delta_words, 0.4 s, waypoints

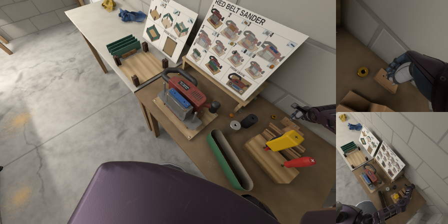R 626 573 279, 0 100 0, 77 0 63, 3, tips 12 31 104, 20 46 105, 5 47 105, -8 34 53, -18 33 48. Base. Head 19 61. Camera 627, 0 88 48, 100 0 0

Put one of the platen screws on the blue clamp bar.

R left 30 up 20 tipaway 0 close 3t500502499i499501500m500499500r500500501l500500500 B500499500
